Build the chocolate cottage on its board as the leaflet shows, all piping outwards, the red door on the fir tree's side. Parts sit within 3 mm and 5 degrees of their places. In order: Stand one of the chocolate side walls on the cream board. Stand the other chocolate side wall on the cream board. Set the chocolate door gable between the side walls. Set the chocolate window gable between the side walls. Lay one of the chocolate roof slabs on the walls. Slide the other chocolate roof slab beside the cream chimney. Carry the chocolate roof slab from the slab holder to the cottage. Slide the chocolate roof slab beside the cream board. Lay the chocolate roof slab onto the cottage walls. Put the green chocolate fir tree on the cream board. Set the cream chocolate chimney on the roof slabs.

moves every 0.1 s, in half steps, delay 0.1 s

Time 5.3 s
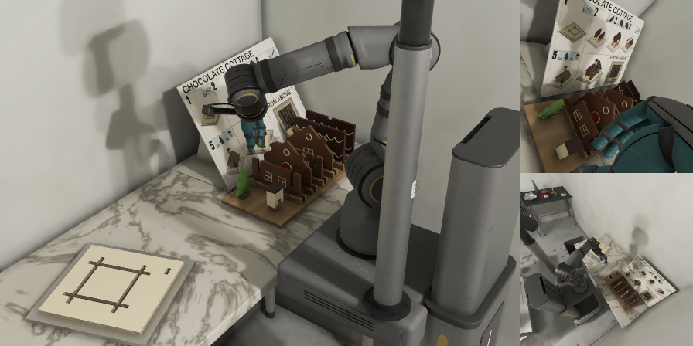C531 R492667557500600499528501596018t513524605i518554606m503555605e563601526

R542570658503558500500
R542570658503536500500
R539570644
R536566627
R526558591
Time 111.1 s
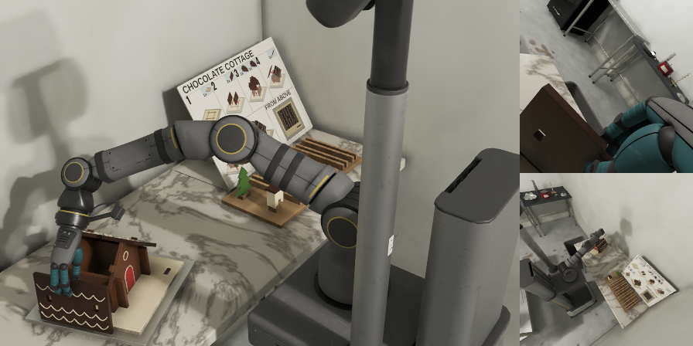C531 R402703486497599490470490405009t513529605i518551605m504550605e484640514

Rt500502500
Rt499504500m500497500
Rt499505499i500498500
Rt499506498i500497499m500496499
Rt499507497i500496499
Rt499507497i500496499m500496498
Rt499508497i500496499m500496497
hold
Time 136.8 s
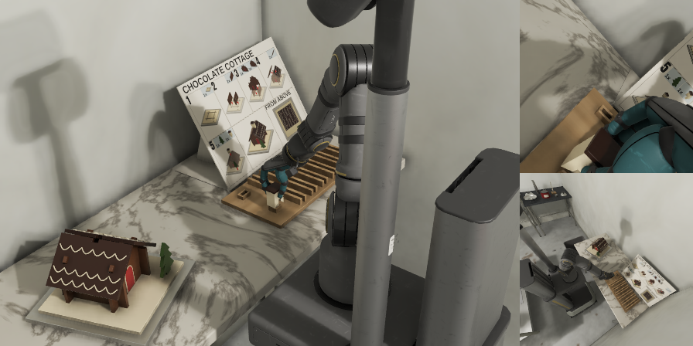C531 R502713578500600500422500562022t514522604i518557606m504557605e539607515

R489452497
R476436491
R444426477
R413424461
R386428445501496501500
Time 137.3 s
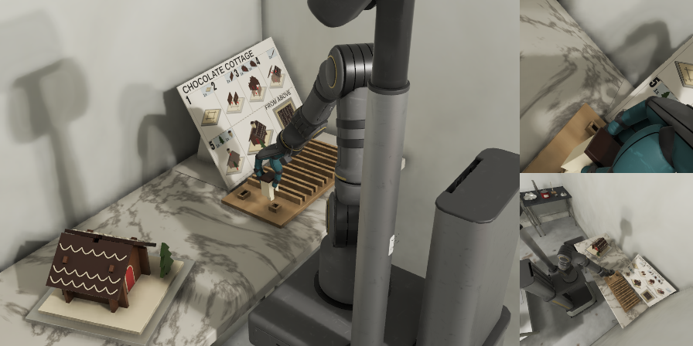C531 R498703577500600500422500562022t514522604i518557606m504557605e537604508

R370434433504492504500
R364440425504486507500
R361444419504482510500
R363448415504480510500
R364450411504480510500
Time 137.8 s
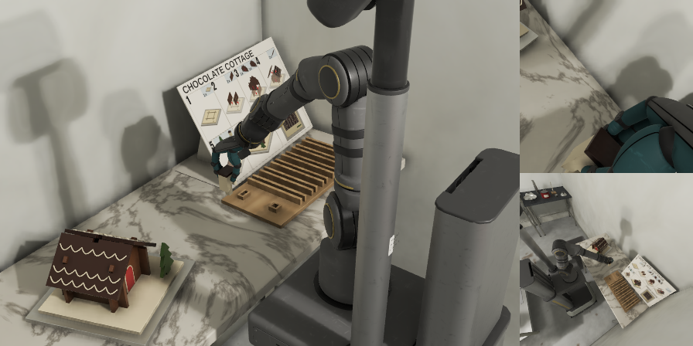C531 R472690563497600502417496556022t514522604i518557606m504557605e533601496

R367454408506480511500
R368456403506480511500
R371458400506480511500
R374462395503480511500
R375464391503482511500
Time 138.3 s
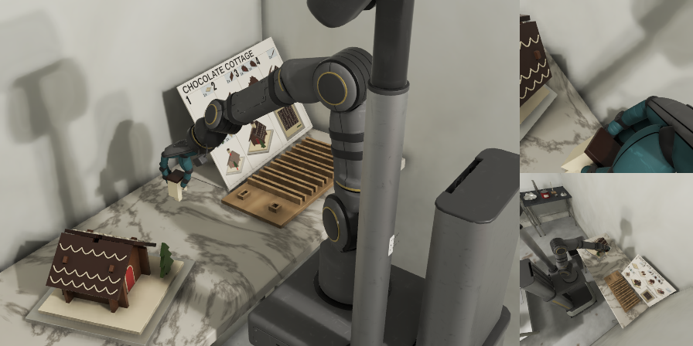C531 R446682545490599506411489544022t514522604i518557606m504557605e531601492

R378466388503482511500
R381470385503482511500
R386474382503482511500
R400482387502486510500
R418492401502490507500
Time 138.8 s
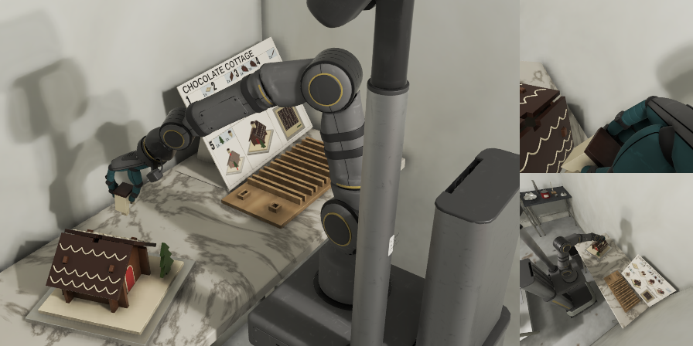C531 R423676523483598506407482533022t514522604i518557606m504557605e525602494

R444504429
R465514455
R484514479
R494508492499498501500
hold
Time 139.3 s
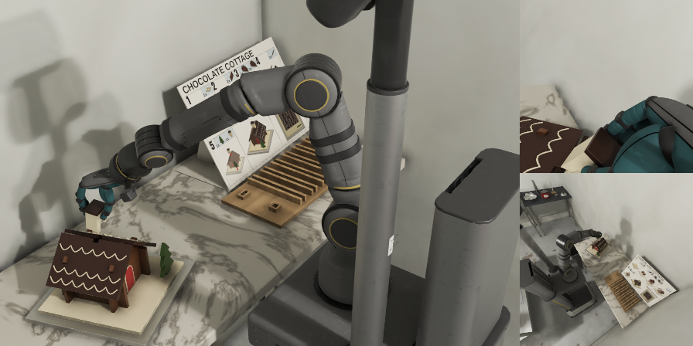C531 R413677511481598506407480530022t514522604i518557606m504557605e518604494

R501500501
hold
hold
R501502504500498503500
R501504504497496506500
R503506506497494509500
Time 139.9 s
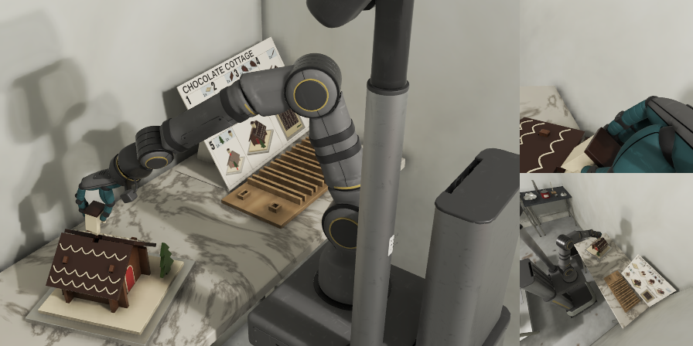C531 R413677511480598506406480529022t514522604i518557606m504557605e518604494

R504508504497494509500
R506508503
R506510500
R506508500
R506508500
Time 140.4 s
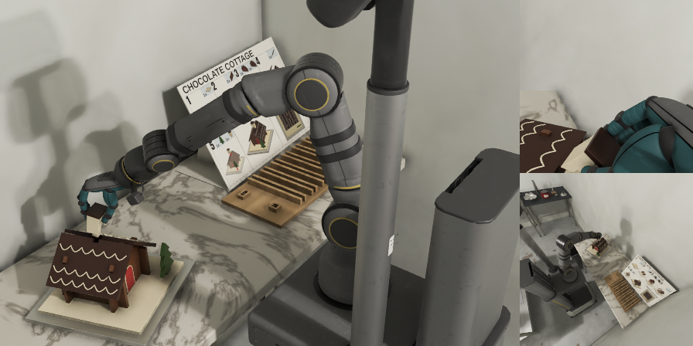C531 R413679511476597504407476526022t514522604i518557606m504557605e519604494

R506508500
R506506500
R501506501499500496500
R496506504497500489500
R490508507494500483500
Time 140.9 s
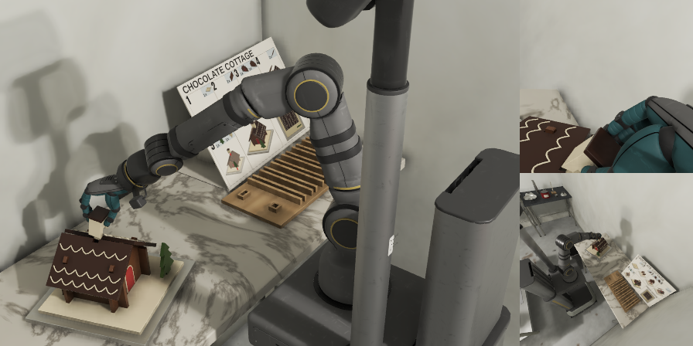C531 R414680511476597504406476526022t514522604i518557606m504557605e518604493

R486510506491500478500e475516549
R485514505491500478500e471518547
R486518506493500479500
R489522506494500483500
R493520504496500487500
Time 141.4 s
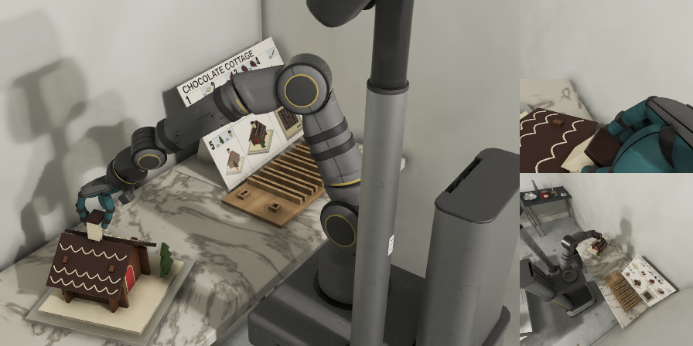C531 R412683512489599499404490527022t514523604i518557606m504557605e514606501

R496514501497500492500
hold
hold
hold
hold
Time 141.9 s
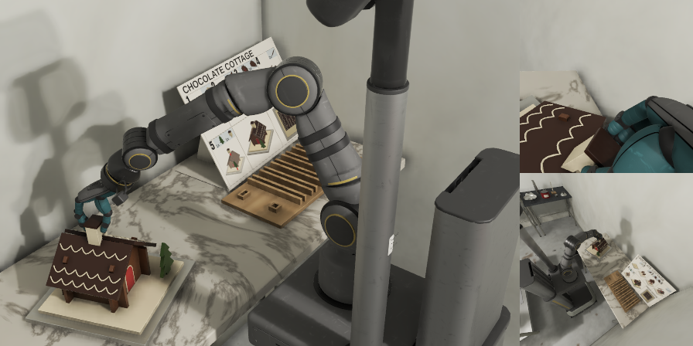C531 R411686512495600497404496527022t514523604i518557606m504557605e511608504

Rt499500500i500500499m500500501
Rt499500500i500499500m500499500
Rt500499500i500501500m500501500
Rt500499500i500501500m500502499
Rt500498500i500502500m500503500
Rt500497500i500503500m500503500
Rt500492500i500509500m500508500
Rt500487500i500513499m500513500
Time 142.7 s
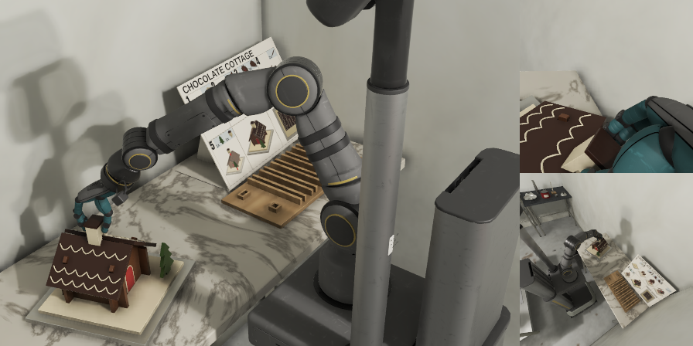C531 R411686512495600497404496527028t513519604i518560606m504560605e511608504

Rt499483500i500516499m500517500
Rm500511500
Ri500506500m500506500
hold
hold
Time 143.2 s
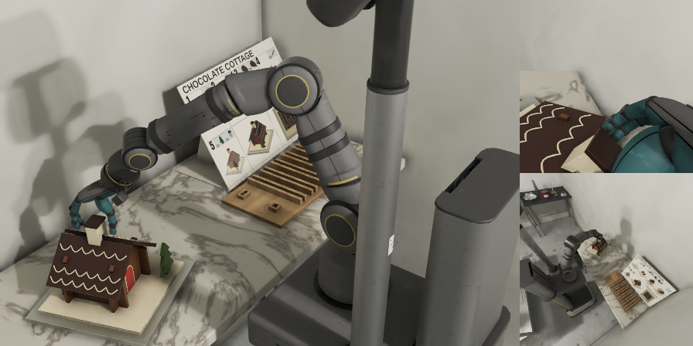C531 R411686512495600497404496527063t513502604i518578605m503577605e511608504

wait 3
R500492503
R500480503
R501458501
R504436499
R521426487
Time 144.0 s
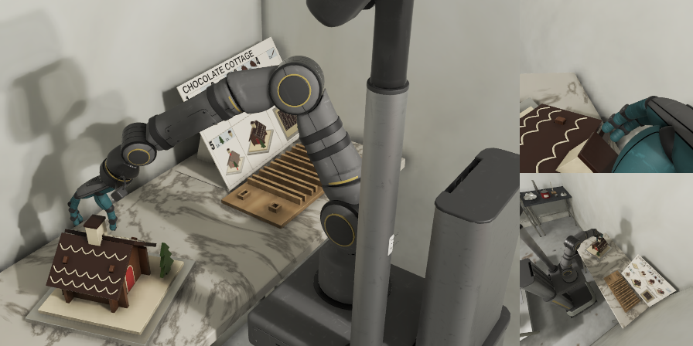C531 R411682512495600497404496527065t512500604i518578605m503578605e512608504

R546428467
R570442448
R586460433
R584474436
R568484449
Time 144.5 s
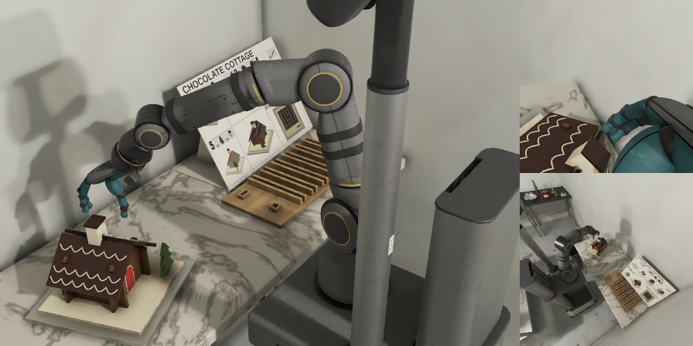C531 R421670504494600498404495527065t512500604i518578605m503578605e523602495

R545492468
R524496484
hold
hold
hold
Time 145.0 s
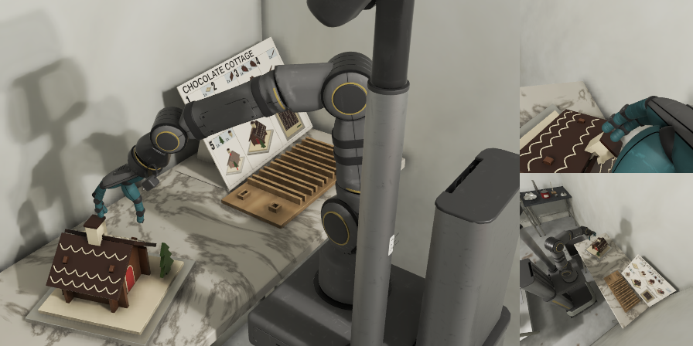C531 R429669498495600497404496527065t512500604i518578605m503578605e532601485

hold
hold
hold
hold
hold
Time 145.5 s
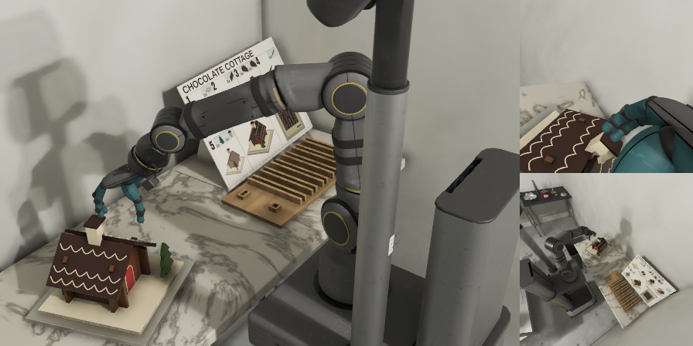C531 R429669498495600497404496527065t512500604i518578605m503578605e532601485

hold
hold
hold
hold
hold
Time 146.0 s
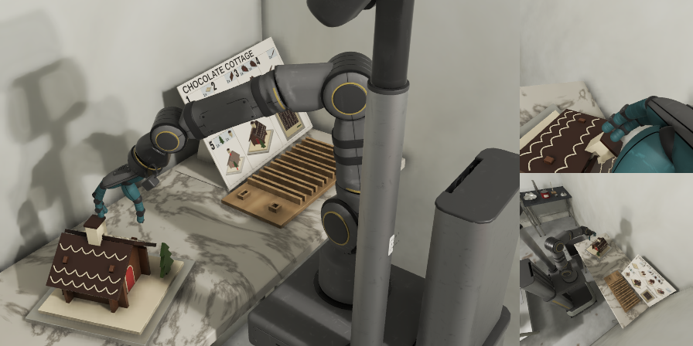C531 R429669498495600497404496527065t512500604i518578605m503578605e532601485

done
